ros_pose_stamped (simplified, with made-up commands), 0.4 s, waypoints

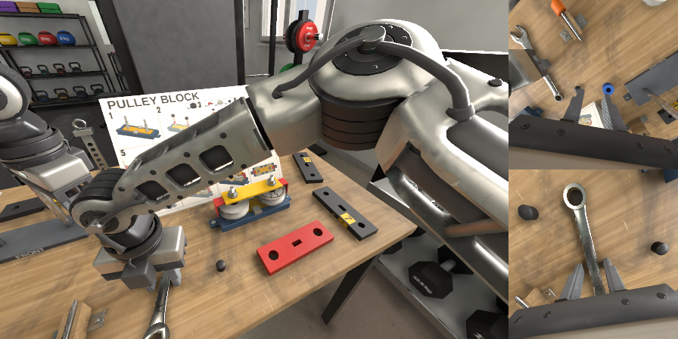R 287 166 12, 0 0 -100, 18 -98 0, 35. L 348 299 123, 0 0 -100, 42 91 0, 32. Base. Head 0 36. Camera 128 -1 379, 81 0 -58, -1 -100 0
right_pose: {position: {x: 0.2872, y: 0.1665, z: 0.0120}, orientation: {x: -0.996, y: -0.091, z: -0.001, w: 0.000}}
right_gripper: {position: 0.0347}
left_pose: {position: {x: 0.3484, y: 0.2986, z: 0.1229}, orientation: {x: -0.216, y: -0.976, z: -0.002, w: 0.002}}
left_gripper: {position: 0.0317}
base: {forward: 0.0000, left: 0.0000, turn_left: 0.000}
head: {pan: -0.006, tilt: 0.622}

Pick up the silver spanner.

right_pose: {position: {x: 0.2869, y: 0.1665, z: 0.0119}, orientation: {x: -0.996, y: -0.091, z: 0.000, w: -0.001}}
right_gripper: {position: 0.0000}
left_pose: {position: {x: 0.3484, y: 0.2984, z: 0.1227}, orientation: {x: -0.216, y: -0.976, z: -0.001, w: 0.002}}
base: {forward: -0.0002, left: 0.0000, turn_left: 0.000}
head: {pan: -0.004, tilt: 0.621}
